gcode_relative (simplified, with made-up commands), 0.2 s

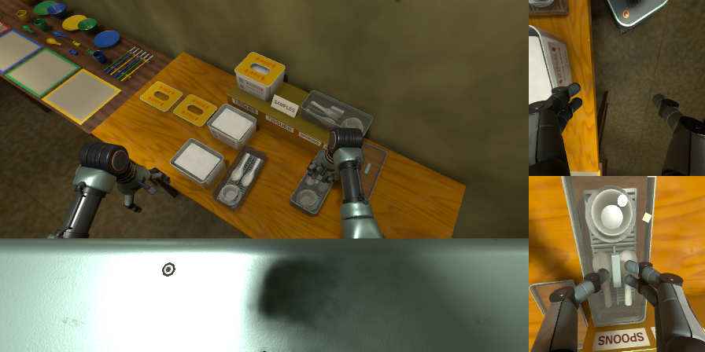R 453 -201 83, 0 7 -100, 54 84 6, 22, tips 0 -20 146, 12 19 147, -12 19 146. L 365 362 147, 0 0 -100, -84 54 0, 102, tips 0 60 145, 12 -59 147, -12 -58 147. Base. Head 0 65. Camera 113 1 834, 42 0 -91, 0 -100 0

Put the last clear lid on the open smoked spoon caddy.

T1 G91 G1 X-0.3 Y-0.3 Z3.5 A0.0 B0.0 C0.0 S22.4
T2 G91 G1 X0.0 Y0.0 Z0.0 A0.0 B0.0 C0.0 S102.2
